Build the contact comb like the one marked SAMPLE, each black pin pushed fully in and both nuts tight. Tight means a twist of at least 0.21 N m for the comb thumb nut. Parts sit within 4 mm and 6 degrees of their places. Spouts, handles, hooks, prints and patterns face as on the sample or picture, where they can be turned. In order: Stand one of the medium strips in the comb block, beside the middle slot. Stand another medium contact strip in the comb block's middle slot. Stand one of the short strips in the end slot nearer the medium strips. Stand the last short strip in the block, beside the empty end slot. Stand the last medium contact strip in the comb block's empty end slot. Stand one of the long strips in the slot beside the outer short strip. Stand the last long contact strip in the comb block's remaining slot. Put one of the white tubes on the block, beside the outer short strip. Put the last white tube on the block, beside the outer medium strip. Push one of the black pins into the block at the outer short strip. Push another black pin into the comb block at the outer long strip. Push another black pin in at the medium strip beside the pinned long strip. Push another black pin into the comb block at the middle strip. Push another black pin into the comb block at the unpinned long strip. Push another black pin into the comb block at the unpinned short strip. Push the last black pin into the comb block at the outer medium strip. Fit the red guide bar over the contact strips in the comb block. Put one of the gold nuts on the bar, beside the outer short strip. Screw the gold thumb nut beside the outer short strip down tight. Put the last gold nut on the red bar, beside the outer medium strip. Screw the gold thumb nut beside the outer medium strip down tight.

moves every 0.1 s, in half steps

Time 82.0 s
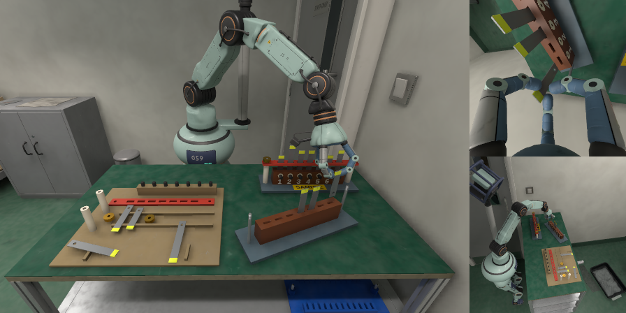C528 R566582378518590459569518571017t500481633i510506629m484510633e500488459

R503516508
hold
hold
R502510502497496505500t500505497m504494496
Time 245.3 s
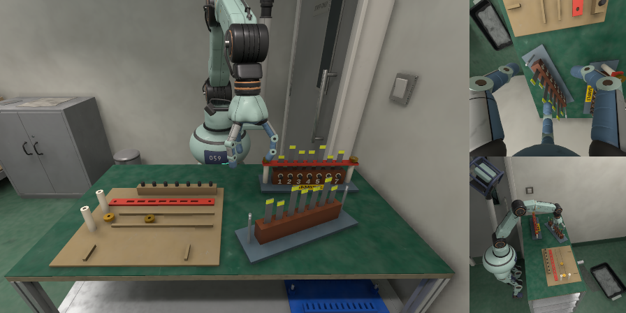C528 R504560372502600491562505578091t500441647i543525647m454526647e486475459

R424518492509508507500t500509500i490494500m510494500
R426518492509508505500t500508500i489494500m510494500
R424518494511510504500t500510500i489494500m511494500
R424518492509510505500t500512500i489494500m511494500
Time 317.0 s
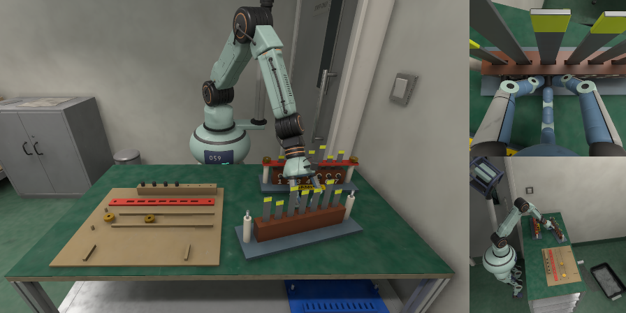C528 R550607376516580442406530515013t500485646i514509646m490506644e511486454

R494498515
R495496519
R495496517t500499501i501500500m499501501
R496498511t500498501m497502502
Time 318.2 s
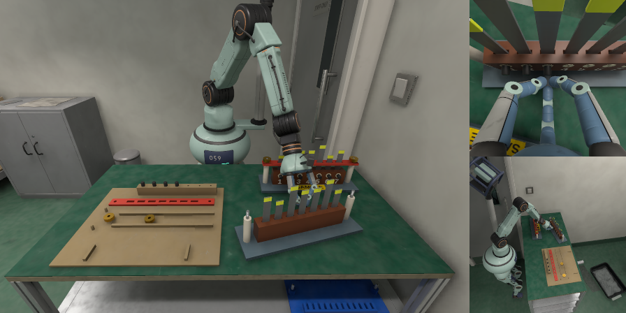C528 R549606381516580442406530515006t500489647i509506647m490506646e510484456

Rt500505500i495497499m504498500
Rt500504500m504498500
Rt500501499m501499499
R501500496t500505497i493496496m506497497
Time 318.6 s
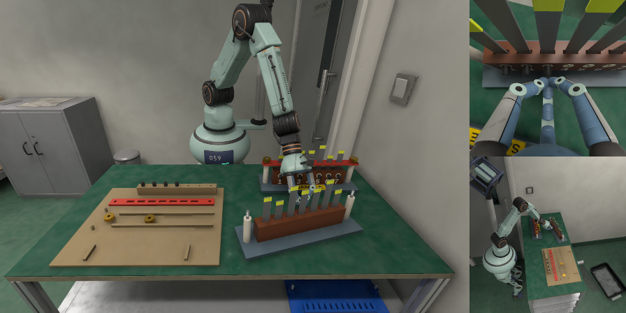C528 R549606381516580442406530515000t500493648i507504648m492504647e510484456

R503500491i493495496
R503500491
R503500491t500505498
R502500489t500506498i492495496m507496497
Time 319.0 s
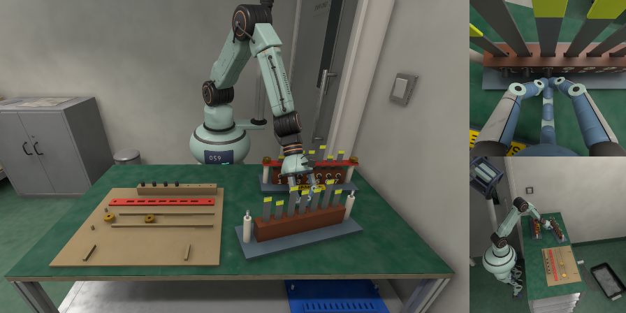C528 R550606379516580442406529515000t500494646i506504647m493505647e511485455

R502500488t500508496i488492493m511493494
R504500485t500509495i486491491m512492492
R503500483
hold
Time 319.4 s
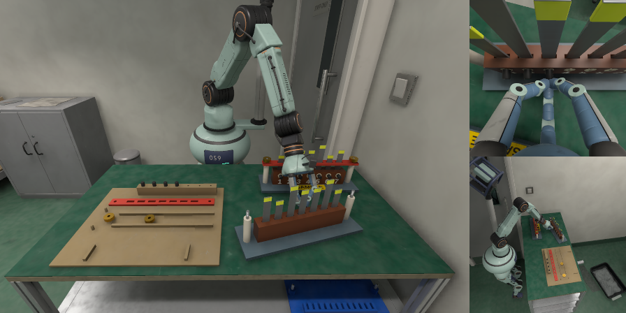C528 R550606379516581443406529515000t500496645i505506647m493505647e511485455

hold
R499498494
R496498503
R495500509
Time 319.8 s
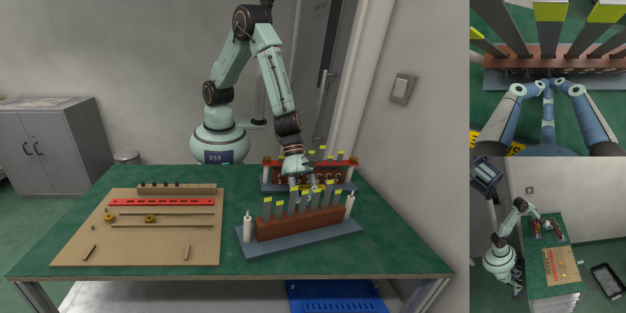C528 R550606379516580442406530515000t500495646i505505647m493505647e511484455

R494502515i487491492
hold
hold
hold
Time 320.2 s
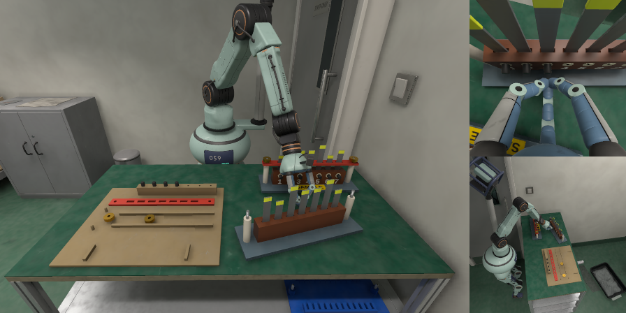C528 R549606381516580442406530515000t500495646i505505647m493504647e510484456

hold
R487486506503500495500t500507497i489492493m510494494
R474476512509498492500t500498499i498497496m502498497
R470484513511498494500t500488500i509504499m493504500
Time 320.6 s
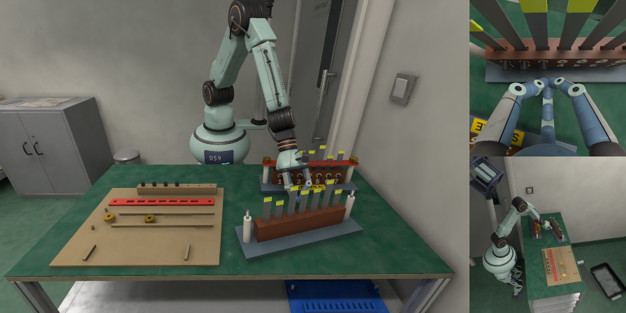C528 R546603382518581445407532516000t500493647i506504647m493504647e507481457

R473496509511500494500t500487500i512507499m489506500
R477500506511500494500t500489501
R477500506510498496500i507504501m494504501
R479500506509498494500t500498500
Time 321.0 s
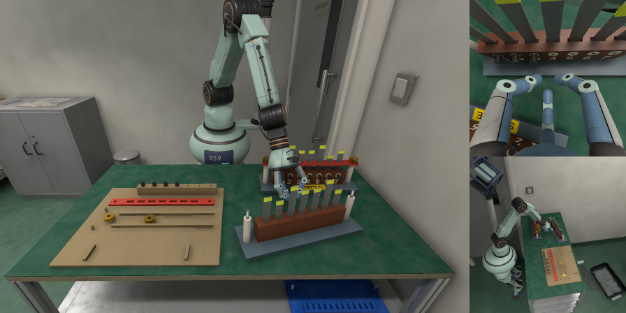C528 R540603385522585452408534518023t500480647i517510646m483510647e502479458

R477500508511498494500i501500500
R471502507510500498500
R473502507508502501500
R479500506508500499500
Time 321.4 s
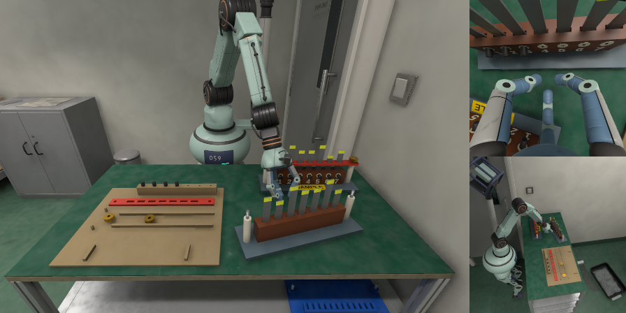C528 R535603386523588458408534521024t500480647i517510646m483510647e499478458

R481500505508500499500
R481500505508500499500
R479500506508500499500
R479500506508500499500
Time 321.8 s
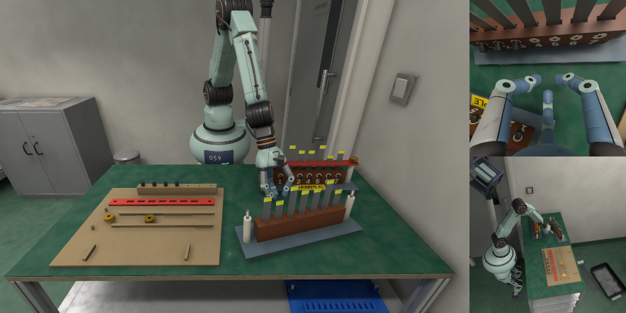C528 R530603387524590464408533523024t500480647i517510646m483510647e496477458

R479500506508500499500
R479500506510500498500
R459496509518500501500
R431494513529502503500
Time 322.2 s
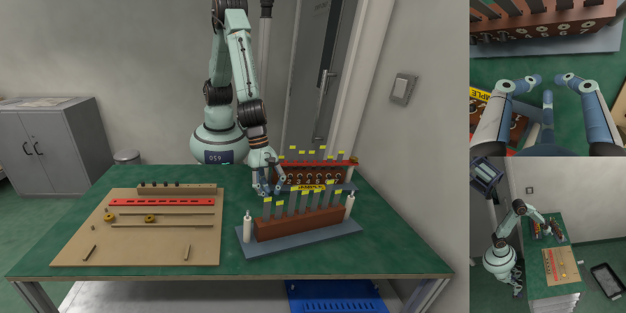C528 R523602390524594474408531526024t500480647i517510646m483510647e492476458

R415492516536504506500
R413492514536504508500
R419492513536502508500
R421490513536502510500
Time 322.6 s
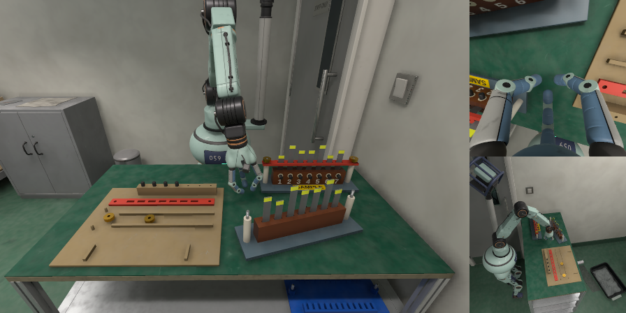C528 R504600394518598500408517535024t500480647i517510646m483510647e485477455

R419490513536502510500
R419490515536502510500
R419490515536504510500
R421490515534504511500
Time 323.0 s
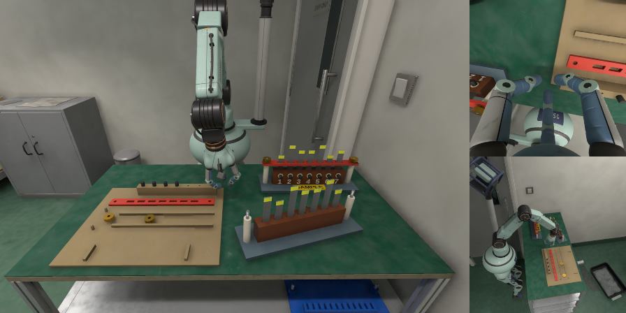C528 R486598398511596525408500540024t500480647i517510646m483510647e479481449

R419490515536502510500
R419492515536502510500
R417494516536502510500
R417494516536502508500
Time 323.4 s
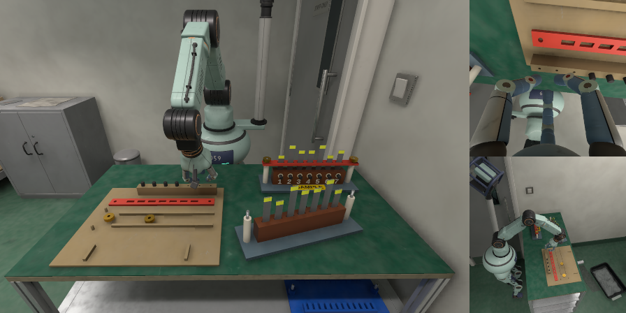C528 R467595402506586550410483539024t500480647i517510646m483510647e472489442

R419494515536502508500
R423496515536502510500
R430498516534502511500
R436500515532502509500
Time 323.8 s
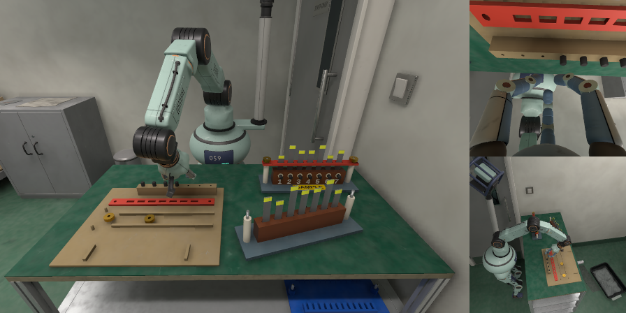C528 R451594406502571571412468535024t500480647i517510646m483510647e464501434

R449512512526500508500
R467526508519500505500
R485522505511500502500
hold
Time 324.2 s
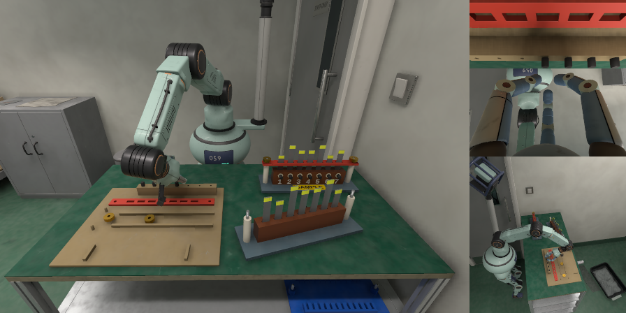C528 R444597408500562579413461531024t500480647i517510646m483510647e460511429

hold
hold
R506512499500500502500
R510522500
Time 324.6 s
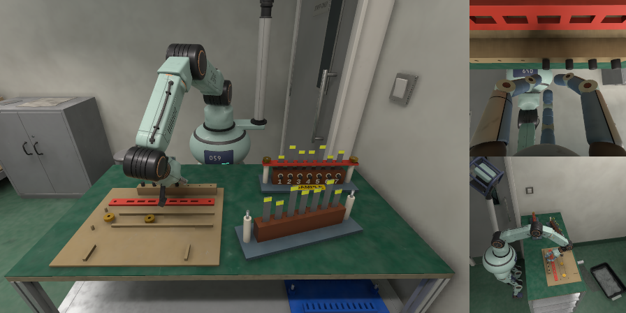C528 R445599408499562579414460531024t500480647i517510646m483510647e461512429

R508526501
R502526500
R500522500
R500514500
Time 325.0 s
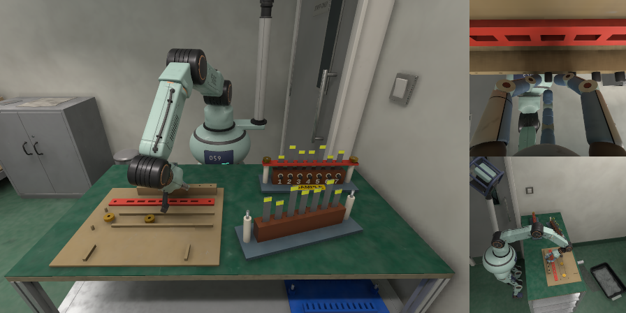C528 R446603408499562579414460531024t500480647i517510646m483510647e461515427

R500508500
hold
hold
Rt500504500i496498500m505497499
hold
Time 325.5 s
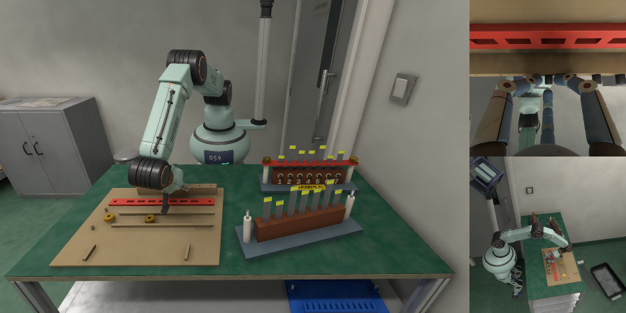C528 R446604408500562579414460531020t500482646i516510646m485509647e461515427

Rt500504500i496498500m505497500
Rt500504500i496497500
Rt500503499i496497498m503498498
Rt500505497i493496496m506496496
